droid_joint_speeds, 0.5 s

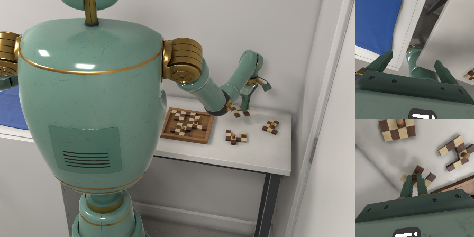R joints 32 20 21 66 49 -123 132, 461 -496 65, 1 0 -100, -89 45 -1, 13. L joints 40 40 -64 110 85 -110 96, 366 185 73, 0 0 -100, 0 -100 0, 110. Torso joints 417. Base. Camera -1075 -247 1119, 81 1 -59, 3 -100 3

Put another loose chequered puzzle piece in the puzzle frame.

[-0.36, -0.36, -0.14, 0.75, 0.22, -0.47, -0.15, 1.00, 0.00, 0.00, 0.00, 0.00, 0.01, -0.01, 0.01, 0.00, -0.002, 0.000, 0.000, 0.000]
